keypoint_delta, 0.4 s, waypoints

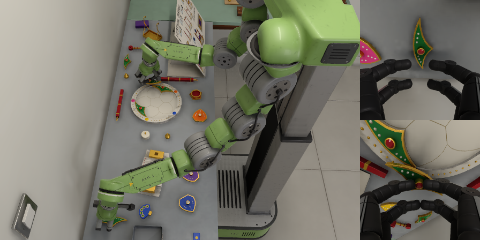R -157 1217 1104, -15 97 21, -82 0 -57, 10, tips 18 -14 131, 18 12 130, -18 8 129, -18 -7 129. L -275 1220 424, -26 97 1, -3 0 -100, 25, tips 18 20 131, 18 -21 131, -18 -20 130, -18 20 131. Base. Camera 1269, 0 82 58, 100 0 0

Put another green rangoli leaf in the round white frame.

R531499408481500485503500491t500505497i500492496m500496498r500503498 L500500500500500505499500496t500500500i500500500m500500500r500500500 B500500500
